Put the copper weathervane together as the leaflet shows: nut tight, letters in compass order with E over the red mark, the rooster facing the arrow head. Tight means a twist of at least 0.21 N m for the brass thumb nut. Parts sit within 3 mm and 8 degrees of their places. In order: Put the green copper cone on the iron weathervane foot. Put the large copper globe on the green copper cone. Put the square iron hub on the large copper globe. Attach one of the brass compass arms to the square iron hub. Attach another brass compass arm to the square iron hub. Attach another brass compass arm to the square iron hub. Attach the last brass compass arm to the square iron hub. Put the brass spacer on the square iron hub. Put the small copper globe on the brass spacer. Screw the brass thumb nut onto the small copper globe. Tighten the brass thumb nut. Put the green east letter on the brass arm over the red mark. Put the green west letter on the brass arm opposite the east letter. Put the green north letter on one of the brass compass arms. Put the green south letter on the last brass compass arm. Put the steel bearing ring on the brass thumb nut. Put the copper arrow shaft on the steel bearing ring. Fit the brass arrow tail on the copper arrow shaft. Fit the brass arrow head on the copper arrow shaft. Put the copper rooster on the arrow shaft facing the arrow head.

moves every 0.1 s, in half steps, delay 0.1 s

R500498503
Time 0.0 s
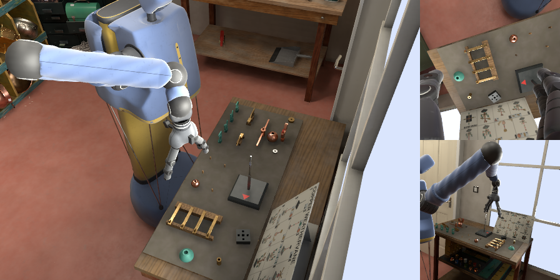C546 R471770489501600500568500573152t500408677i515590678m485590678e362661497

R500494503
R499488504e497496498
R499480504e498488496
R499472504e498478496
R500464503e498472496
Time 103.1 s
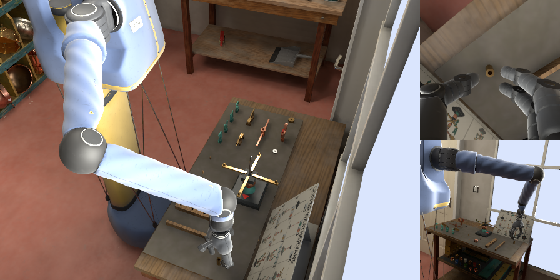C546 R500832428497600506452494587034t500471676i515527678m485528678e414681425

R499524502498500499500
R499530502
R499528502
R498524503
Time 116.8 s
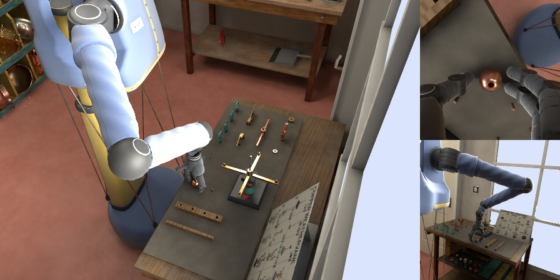C546 R475843521499600502452498588053t500461677i515537678m485537678e439701434

Rt500505500i500495500m500496500
Rt500505500i500495500m500496500
Rt500505500i500495500m500496500
Rt500505500i500495500m500496500
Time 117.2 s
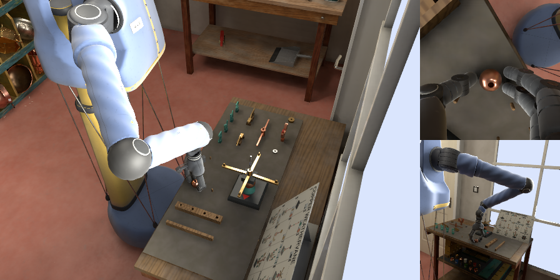C546 R475843521499600502452498588041t500468677i515531678m485532678e439701434

Rt500505500i500495500m500496500
Rt500505500i500495500m500496500
Rt500505500i500495500m500496500
Rt500501500i500495500m500496500
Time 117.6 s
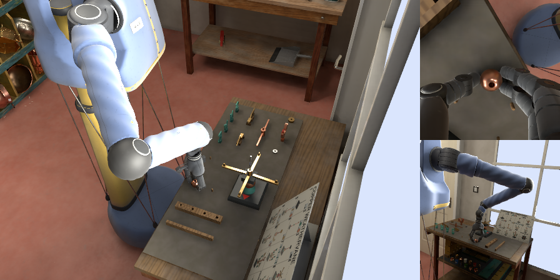C546 R475843521499600502452498588031t500473677i515526678m485528678e439701434

Ri500501500m500496501
Ri500501500m500496501
Rm500496500
Rt500503499i500498499m500499499
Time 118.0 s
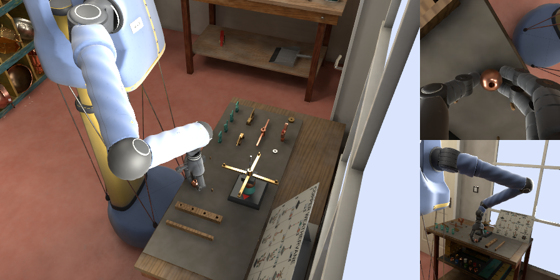C546 R475843521499600502452498588029t500473677i515526678m485524679e439701434

Rt500506498i500495499m500497498
Rt500510497i500493498m500494498
Rt500508498m500495499
Rm500495499
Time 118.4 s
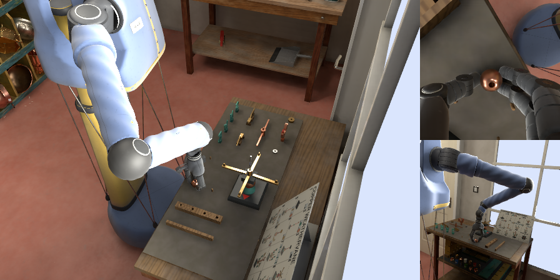C546 R475843521499600502452498588027t500474676i515524678m485523678e439701434

hold
hold
R499476502i500495499
R499454502e491470491
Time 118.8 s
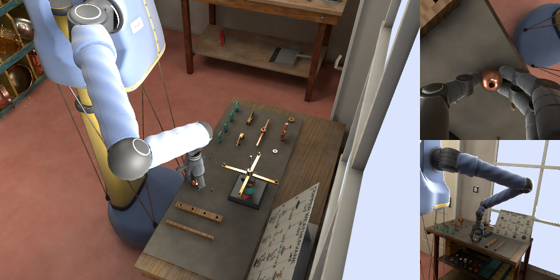C546 R475843520499600502452498588027t500474677i515524678m485523678e439701434

R500434503e494456491
R503422502
R513408499
R522402496t500508497i500493498m500494498
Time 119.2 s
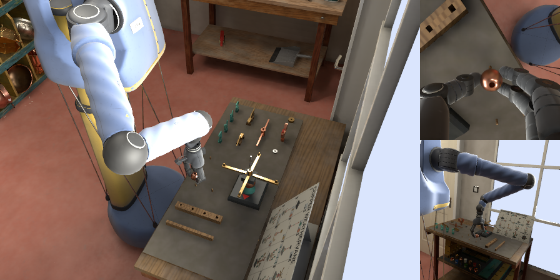C546 R476829520500600503452498588027t500475677i515524678m485523678e437693432

R535400495t500509497m500493498e499438494
R546404493i500492498e508434499
R560410491m500492498
R570418488
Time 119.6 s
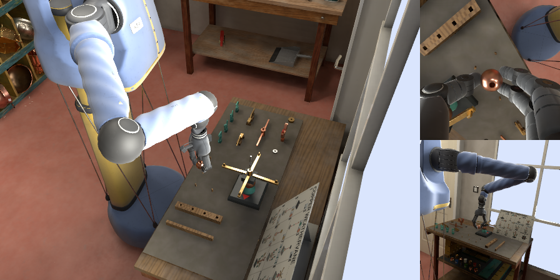C546 R484808519500600503452498588026t500475676i515524678m485523678e437680431

R578424486
R581430486499500502500
R582432484t500508498i500494498m500494498e530454513
R584432485t500506498i500495498m500495498
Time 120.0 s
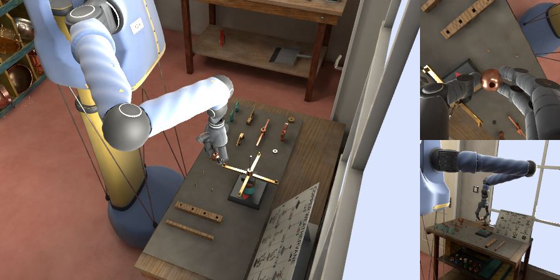C546 R501793516499600503452497588026t500475676i515524678m485523678e442670433

R584432485
R581434486
R581434486
R581436486e532462520
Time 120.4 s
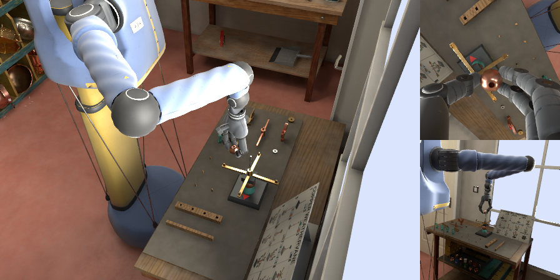C546 R519779512499600503452497588026t500474677i515524678m485523678e448661436

R570456488e534454524
R555480492e531460522
R529510496e525484517
R507528500
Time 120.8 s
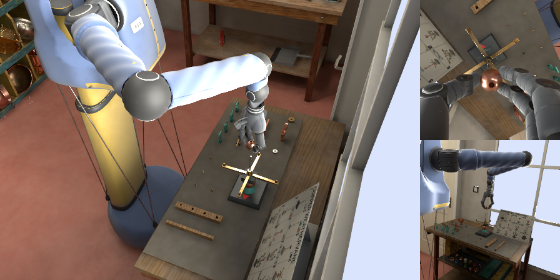C546 R533772510498600503452497588026t500474677i515524678m485523678e456652441

R499522502t500508497i500494498m500494498
R496506502t500509497i500493498m500493498
R498498503t500507498i500495499m500495499
hold
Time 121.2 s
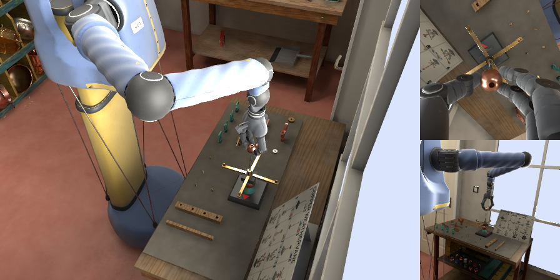C546 R533776510499600502452497588026t500475676i515524678m485523678e457653442

hold
Rt500506498
R498504503
R498518503
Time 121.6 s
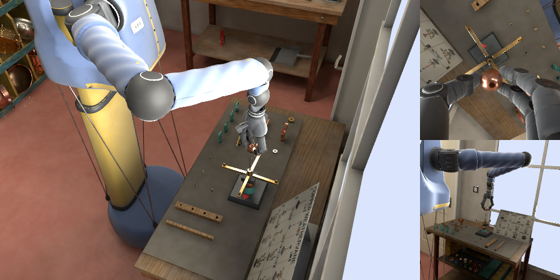C546 R533776510499600502452497588027t500475676i515524678m485523678e458653442

R497526505
R497526505
R498522503498500499500
R498516503
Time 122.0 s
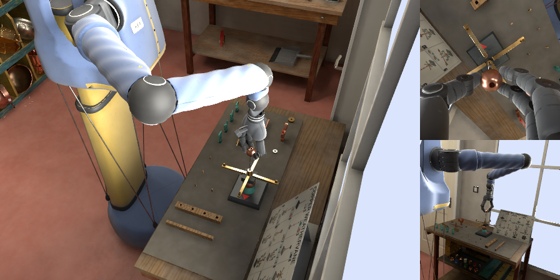C546 R533782510499600502452497588027t500475676i515524678m485523678e459656442

R499508504
R499506504
R498504503
hold
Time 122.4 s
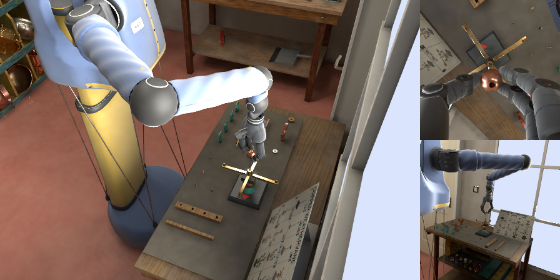C546 R533785510499600502452498588027t500475676i515524678m485523678e459658443

hold
hold
R499518502
R499540502
R498558503e514532505
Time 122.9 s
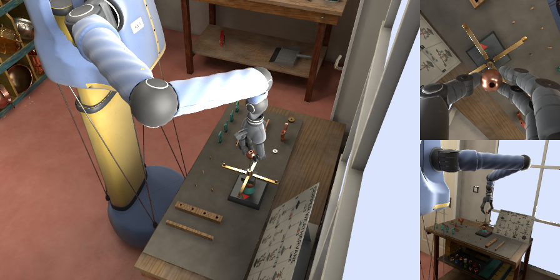C546 R533785510499600502452498588027t500475676i515524678m485523678e460659442

R500562503
R498556503t500508498i500493498m500494498
R498544503m500493498
R498530503t500509497
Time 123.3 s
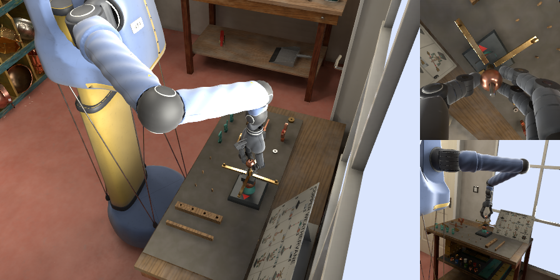C546 R533800510499600502452498588027t500475676i515524678m485523678e463666444

R498518503t500508498
R498508503t500507498i500494498m500495498
Rt500506498i500495498
hold
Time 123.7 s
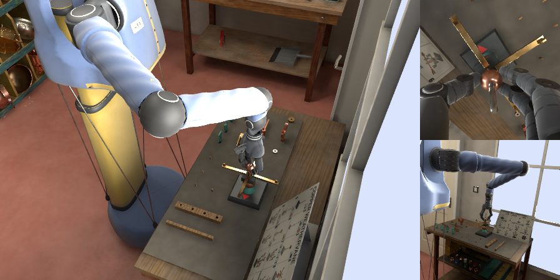C546 R533805510499600502452498588026t500475677i515524678m485523678e463669444

Ri500495499
Rt500505499i500496499m500496499
Rt500502500i500499500m500499500
Rt500499500i500501500m500501500
Rt500498500i500502500m500502500
Rt500497500i500504500m500504500
Rt500496500i500505500m500505500
Rt500491500i500509500m500510500
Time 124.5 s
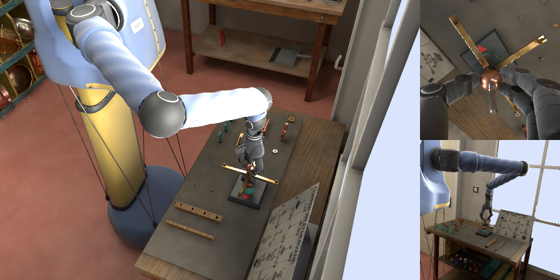C546 R533805510499600502452498588030t500472677i515525678m485525678e463669444

hold
Ri500506500
hold
hold
